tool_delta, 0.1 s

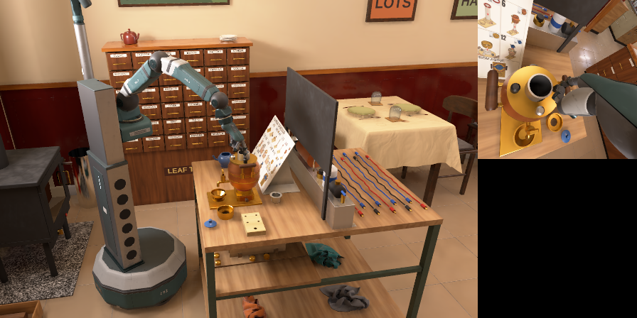R -37 709 1572, -24 96 16, 80 29 -53, 0, tips 32 78 95, 28 111 121, 5 40 64. Base. Camera 974, 0 43 90, 100 1 0

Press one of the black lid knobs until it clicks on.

R499501503503500500500t500500500i502494503m500500500
